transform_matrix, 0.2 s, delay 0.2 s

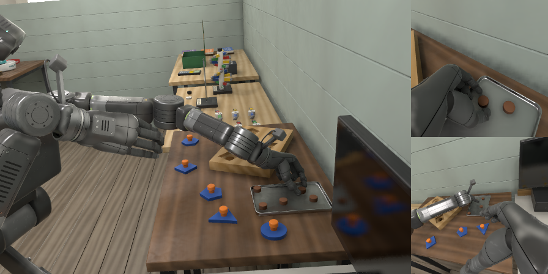R 461 -22 1096, -24 73 -64, 96 29 -2, 96, tips 15 -12 123, 21 106 124, 4 106 125, -13 107 122, -28 104 102. L 768 298 839, 54 -13 -83, -24 -97 -1, 18, tips 15 -24 124, 15 -70 125, 7 -43 74, -10 -41 66, -21 -39 60. Camera 878 -621 1377, -36 85 -38, 93 35 -8
right matrix: -0.166 0.957 -0.237 0.461 0.614 0.289 0.734 -0.022 0.771 -0.024 -0.636 1.096; gripper: 0.096; thumb: 0.015 -0.012 0.123; index: 0.021 0.106 0.124; middle: 0.004 0.106 0.125; ring: -0.013 0.107 0.122; little: -0.028 0.104 0.102
left matrix: 0.804 -0.244 0.543 0.768 -0.205 -0.970 -0.132 0.298 0.558 -0.006 -0.830 0.839; gripper: 0.018; thumb: 0.015 -0.024 0.124; index: 0.015 -0.070 0.125; middle: 0.007 -0.043 0.074; ring: -0.010 -0.041 0.066; little: -0.021 -0.039 0.060

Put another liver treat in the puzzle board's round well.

right matrix: -0.167 0.957 -0.237 0.462 0.614 0.289 0.735 -0.022 0.771 -0.023 -0.636 1.096
left matrix: 0.804 -0.243 0.542 0.768 -0.205 -0.970 -0.131 0.299 0.558 -0.006 -0.830 0.838; gripper: 0.008; thumb: 0.015 -0.032 0.124; index: 0.015 -0.062 0.125; middle: 0.007 -0.043 0.073; ring: -0.010 -0.041 0.065; little: -0.021 -0.039 0.059
